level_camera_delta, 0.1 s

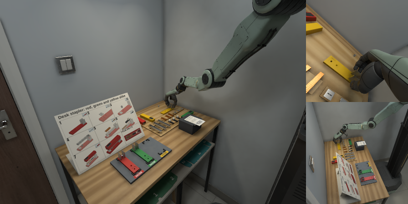R 143 554 1176, 5 100 8, -72 -2 69, 37, tips 20 28 149, 31 84 149, 8 84 150, -13 48 79. Base. Camera 1383, -1 41 91, 100 2 0

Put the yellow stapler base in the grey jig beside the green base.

R500502500500500500500t500500500m500500500r500500499 B500500500
